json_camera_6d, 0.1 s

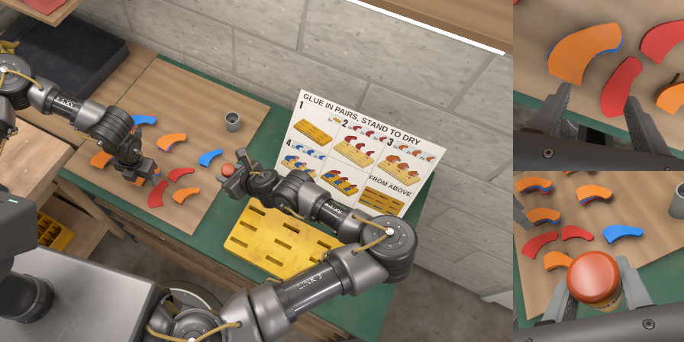R -88 5 1065, -57 -18 80, 67 -66 33, 39. L -344 25 1141, -1 44 90, 96 26 -12, 59. Base. Camera 1116, 1 -44 -90
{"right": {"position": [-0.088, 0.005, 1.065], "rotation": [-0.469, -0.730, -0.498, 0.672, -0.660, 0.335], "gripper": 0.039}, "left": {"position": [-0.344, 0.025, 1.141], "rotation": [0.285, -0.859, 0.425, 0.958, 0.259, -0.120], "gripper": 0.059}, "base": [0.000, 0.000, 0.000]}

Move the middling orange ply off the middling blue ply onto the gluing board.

{"right": {"position": [-0.088, 0.005, 1.064], "rotation": [-0.469, -0.730, -0.498, 0.672, -0.660, 0.335], "gripper": 0.029}, "left": {"position": [-0.357, 0.009, 1.146], "rotation": [0.455, -0.797, 0.397, 0.890, 0.411, -0.195], "gripper": 0.059}, "base": [0.000, 0.000, 0.000]}
